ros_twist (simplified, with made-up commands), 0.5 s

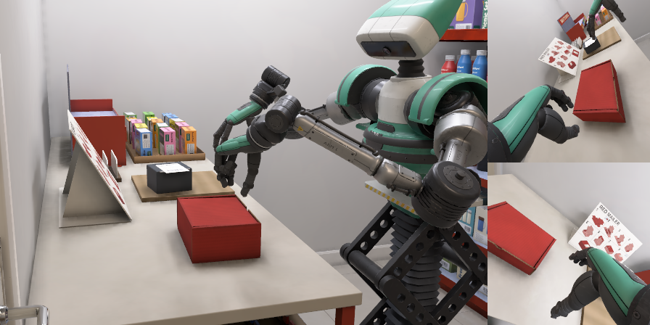R 428 -193 1077, 0 0 -100, 100 -1 0, 96, tips 15 -12 123, 21 106 124, 4 106 125, -13 107 122, -28 104 102. L 529 166 1073, 10 -18 -98, -48 85 -20, 36, tips 15 -21 125, 23 -72 125, 6 -72 125, -10 -41 66, -22 -40 59. Base. Camera 818 1285 1379, -26 -94 -22, -97 26 1

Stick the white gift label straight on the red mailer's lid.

right_twist: {linear: {x: 0.000, y: 0.000, z: 0.000}, angular: {x: 0.00, y: 0.00, z: 0.00}}
right_gripper: {position: 0.096}
right_thumb: {thumb_x: 0.000, thumb_y: 0.000, thumb_z: 0.000}
right_index: {index_x: 0.000, index_y: 0.000, index_z: 0.000}
right_middle: {middle_x: 0.000, middle_y: 0.000, middle_z: 0.000}
right_ring: {ring_x: 0.000, ring_y: 0.000, ring_z: 0.000}
right_little: {little_x: 0.000, little_y: 0.000, little_z: 0.000}
left_twist: {linear: {x: 0.000, y: 0.001, z: -0.001}, angular: {x: 0.00, y: 0.00, z: 0.00}}
left_gripper: {position: 0.036}
left_thumb: {thumb_x: 0.000, thumb_y: 0.000, thumb_z: 0.000}
left_index: {index_x: 0.000, index_y: 0.000, index_z: 0.000}
left_middle: {middle_x: 0.000, middle_y: 0.000, middle_z: 0.000}
left_ring: {ring_x: 0.000, ring_y: 0.000, ring_z: 0.000}
left_little: {little_x: 0.000, little_y: 0.000, little_z: 0.000}
cmd_vel: {linear: {x: -0.020, y: -0.088}, angular: {z: 0.049}}
